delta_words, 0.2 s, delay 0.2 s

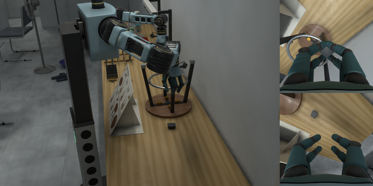R 127 729 1438, -2 100 -5, 59 -3 -81, 25, tips 18 -21 131, 19 21 131, -19 21 131, -19 -21 131. L 110 719 1935, 2 100 -2, 64 0 77, 0, tips 20 5 129, 19 -6 129, -19 -5 129, -19 7 129. Base. Camera 1025, -2 46 89, 100 5 0

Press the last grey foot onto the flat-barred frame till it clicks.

R right 0 open 1t500500500i500500500m500501500r500500500 L down 11 near 1 tipaway 0t496466471i502545448m501546444r501454443 B500500500
